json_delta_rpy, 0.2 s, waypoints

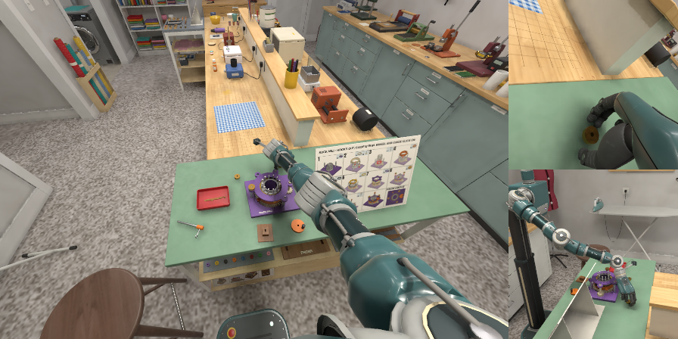R 724 -253 15, 1 1 -100, 66 -75 0, 40, tips 15 19 125, 24 74 125, 6 74 125, -10 40 66, -21 39 60. Base. Head -10 50. Camera 131 -17 730, 63 -11 -77, -18 -98 0

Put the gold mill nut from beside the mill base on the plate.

{"arm": {"position": {"x": 0.0, "y": -0.1, "z": -0.5}, "rotation": {"roll": -0.1, "pitch": 0.0, "yaw": 0.0}, "grip": 0.28, "thumb": {"thumb_x": 0.0, "thumb_y": 10.0, "thumb_z": 0.0}, "index": {"index_x": 0.0, "index_y": -7.0, "index_z": 1.0}, "middle": {"middle_x": 0.0, "middle_y": -8.0, "middle_z": 1.0}, "ring": {"ring_x": 0.0, "ring_y": 0.1, "ring_z": 0.0}, "little": {"little_x": -0.4, "little_y": 0.3, "little_z": -0.3}}, "base": {"forward": 0.0, "left": 0.1, "turn_left": 0.0}, "head": {"pan": 0.1, "tilt": 0.0}}
